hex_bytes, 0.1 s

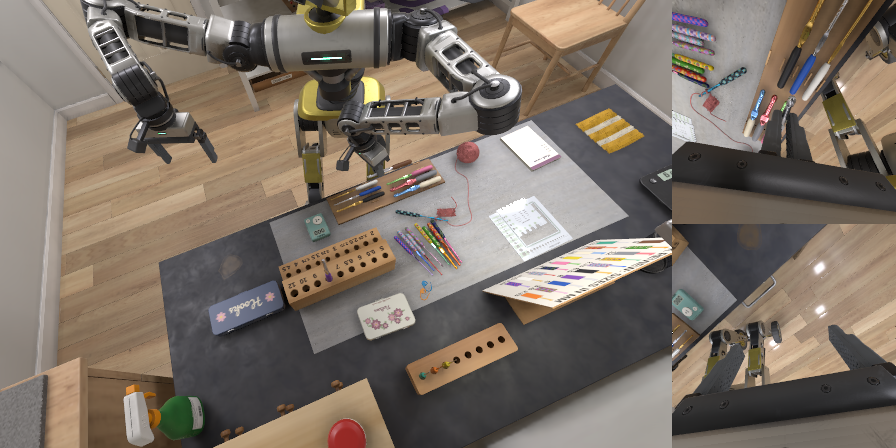R -419 581 525, 0 100 0, -100 0 6, 110. L 45 733 567, 29 96 2, -54 15 83, 8. Base. Camera 835, -9 87 48, 99 10 0

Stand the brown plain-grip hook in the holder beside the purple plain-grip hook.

80080080080080080000092979B73684390D708FFF800800800
